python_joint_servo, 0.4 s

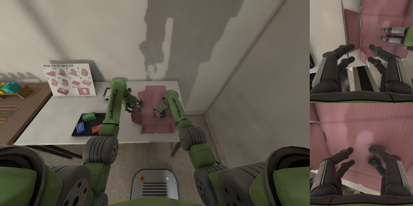R joints -10 8 56 24 52 -101 128, 565 -27 25, 1 35 -94, 2 -94 -35, 35, tips 18 -26 147, 18 25 147, -18 25 147, -18 -26 147. L joints -1 -16 95 27 57 -126 138, 525 137 163, 7 -21 -97, 0 -98 21, 33, tips 18 25 147, 18 -24 147, -18 -25 146, -18 25 146. Torso joints 694. Base. Head 0 52. Camera 103 -1 774, 62 0 -79, 0 -100 0
right.servo_j([-0.169, 0.133, 0.971, 0.420, 0.902, -1.764, 2.238])
right.gripper.move(0.035)
right.move_thumb(0.018, -0.026, 0.147)
right.move_index(0.018, 0.025, 0.147)
right.move_middle(-0.018, 0.025, 0.147)
right.move_ring(-0.018, -0.026, 0.147)
left.servo_j([-0.013, -0.284, 1.656, 0.468, 0.993, -2.195, 2.417])
left.gripper.move(0.033)
left.move_thumb(0.018, 0.025, 0.147)
left.move_index(0.018, -0.024, 0.147)
left.move_middle(-0.018, -0.025, 0.146)
left.move_ring(-0.018, 0.025, 0.146)
torso.move(0.694)
base.move(0.000, 0.000, 0.000)
head.move(0.000, 0.908)

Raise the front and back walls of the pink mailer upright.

right.servo_j([-0.168, 0.139, 0.923, 0.417, 0.909, -1.716, 2.199])
right.gripper.move(0.040)
right.move_index(0.018, 0.030, 0.149)
right.move_middle(-0.018, 0.039, 0.151)
right.move_ring(-0.018, -0.026, 0.146)
left.servo_j([-0.234, -0.622, 1.655, 0.843, 0.698, -2.084, 2.518])
left.gripper.move(0.034)
left.move_thumb(0.018, 0.026, 0.147)
left.move_index(0.018, -0.025, 0.147)
left.move_middle(-0.018, -0.026, 0.146)
torso.move(0.693)
